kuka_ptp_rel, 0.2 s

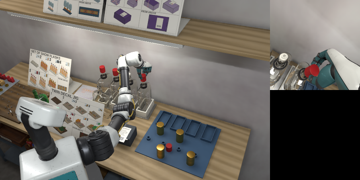R joints 59 34 57 1 -86 29, 571 -602 310, 0 0 -100, 60 -80 0, 27, tips 15 26 124, 24 68 125, 5 68 125, -10 42 56, -22 41 51. Torso joints 381. Base. Camera -673 -129 1328, 72 -24 -65, -38 -92 -8

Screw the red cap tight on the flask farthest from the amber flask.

PTP_REL {A1 5.41, A2 -3.72, A3 -10.25, A4 -12.46, A5 -1.41, A6 15.60}
GRIP(12.3)
